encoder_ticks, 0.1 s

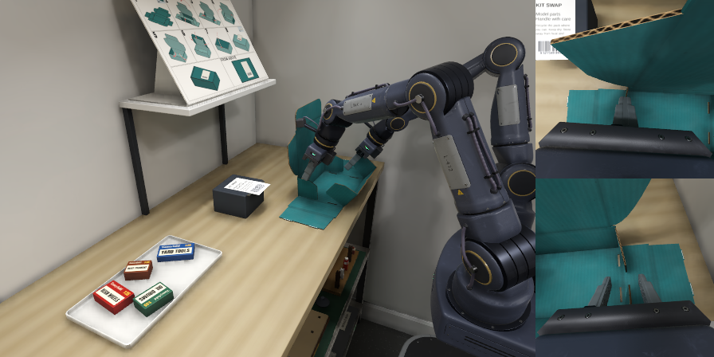R joints -19 18 -16 112 -37 19 25, 534 -205 49, 58 5 -81, 9 -100 0, 48. L joints -37 39 -15 81 -26 50 40, 578 39 82, 40 2 -92, 6 -100 0, 0. Torso joints 372. Base. Camera 108 912 528, 52 -74 -42, -82 -57 -1
1834,2257,1862,3317,1630,2264,2331,48,1631,2489,1880,2971,1757,2620,2502,0,372,0,0,2048

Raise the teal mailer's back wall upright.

1816,2280,1828,3339,1600,2218,2369,48,1635,2497,1880,2972,1759,2615,2502,0,372,0,0,2048
